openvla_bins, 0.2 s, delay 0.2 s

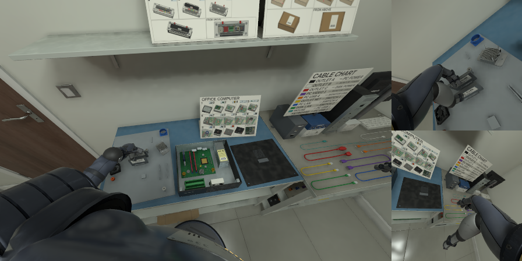R 513 148 338, 0 65 76, 37 -71 60, 96, tips 15 -12 123, 21 106 124, 4 106 125, -13 107 122, -28 104 102. L -357 153 770, 1 65 76, 21 74 -63, 21, tips 15 -29 124, 24 -65 125, 6 -65 126, -10 -40 66, -21 -39 60. Base. Camera 787, 0 -65 -76

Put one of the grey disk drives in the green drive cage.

128 128 128 128 128 128 255 128 128 128 128 128 128 128 128 128 128 128 128 128 128 128 128 130 130 127 128 128 56 128 128 128 128 128 128 128 128 128 128 128 128 128 128 128 128 128 128
